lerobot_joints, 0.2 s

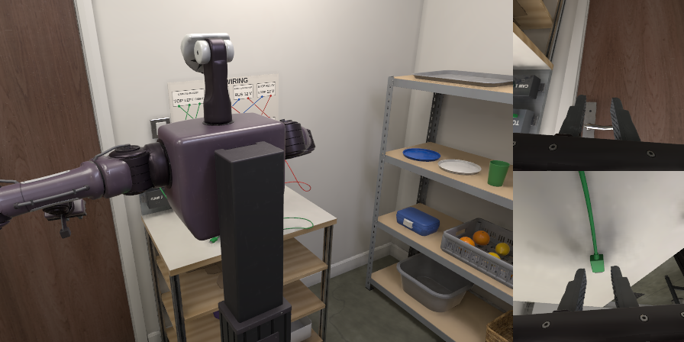R joints 66 46 -95 92 -58 14 17, 410 -114 36, -22 48 -85, -91 -42 0, 31. L joints 86 103 -107 125 -21 -12 86, 484 368 210, 74 -18 -65, 23 97 -1, 31. Torso joints 784. Base. Camera -783 367 792, 81 -46 -36, -50 -87 -2
{"right_j1.pos": 66.1, "right_j2.pos": 46.3, "right_j3.pos": -94.8, "right_j4.pos": 91.5, "right_j5.pos": -58.0, "right_j6.pos": 13.9, "right_j7.pos": 17.5, "right_grip.pos": 28, "left_j1.pos": 85.9, "left_j2.pos": 103.4, "left_j3.pos": -106.8, "left_j4.pos": 125.2, "left_j5.pos": -21.4, "left_j6.pos": -12.0, "left_j7.pos": 86.0, "left_grip.pos": 28, "t1.pos": 784.4, "forward.pos": 0.0, "left.pos": 0.0, "turn_left.pos": 0.0}

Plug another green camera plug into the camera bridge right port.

{"right_j1.pos": 64.5, "right_j2.pos": 45.0, "right_j3.pos": -95.2, "right_j4.pos": 89.8, "right_j5.pos": -56.4, "right_j6.pos": 13.7, "right_j7.pos": 16.6, "right_grip.pos": 28, "left_j1.pos": 85.9, "left_j2.pos": 103.5, "left_j3.pos": -106.8, "left_j4.pos": 125.2, "left_j5.pos": -21.4, "left_j6.pos": -12.0, "left_j7.pos": 85.9, "left_grip.pos": 28, "t1.pos": 784.5, "forward.pos": 0.1, "left.pos": 0.0, "turn_left.pos": 0.0}
